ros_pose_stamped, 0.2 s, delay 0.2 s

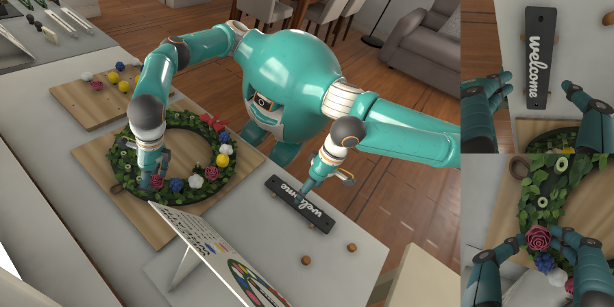R 644 15 835, 0 1 -100, -85 -52 0, 37, tips 0 -27 145, 12 27 146, -12 27 147. L 339 319 843, -1 0 -100, 100 1 -1, 80, tips 0 49 146, 12 -48 147, -12 -48 147. Base. Camera 855 368 1413, -57 -37 -74, -68 71 16
right_pose: {position: {x: 0.6437, y: 0.0149, z: 0.8351}, orientation: {x: -0.872, y: 0.490, z: 0.004, w: 0.003}}
right_gripper: {position: 0.0370}
right_thumb: {thumb_x: 0.0000, thumb_y: -0.0271, thumb_z: 0.1450}
right_index: {index_x: 0.0115, index_y: 0.0271, index_z: 0.1463}
right_middle: {middle_x: -0.0115, middle_y: 0.0268, middle_z: 0.1467}
left_pose: {position: {x: 0.3392, y: 0.3191, z: 0.8434}, orientation: {x: -0.702, y: -0.712, z: 0.002, w: 0.005}}
left_gripper: {position: 0.0797}
left_thumb: {thumb_x: 0.0000, thumb_y: 0.0488, thumb_z: 0.1457}
left_index: {index_x: 0.0115, index_y: -0.0479, index_z: 0.1470}
left_middle: {middle_x: -0.0115, middle_y: -0.0479, middle_z: 0.1470}
base: {forward: 0.0000, left: 0.0000, turn_left: 0.000}

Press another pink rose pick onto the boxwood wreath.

right_pose: {position: {x: 0.6416, y: 0.0114, z: 0.8599}, orientation: {x: -0.872, y: 0.490, z: 0.003, w: 0.003}}
right_gripper: {position: 0.0552}
right_thumb: {thumb_x: 0.0000, thumb_y: -0.0375, thumb_z: 0.1450}
right_index: {index_x: 0.0115, index_y: 0.0370, index_z: 0.1463}
right_middle: {middle_x: -0.0115, middle_y: 0.0366, middle_z: 0.1468}
left_pose: {position: {x: 0.3392, y: 0.3190, z: 0.8441}, orientation: {x: -0.702, y: -0.712, z: 0.002, w: 0.004}}
left_gripper: {position: 0.0800}
left_thumb: {thumb_x: 0.0000, thumb_y: 0.0489, thumb_z: 0.1456}
left_index: {index_x: 0.0115, index_y: -0.0483, index_z: 0.1470}
left_middle: {middle_x: -0.0115, middle_y: -0.0483, middle_z: 0.1470}
base: {forward: -0.0002, left: -0.0001, turn_left: 0.000}
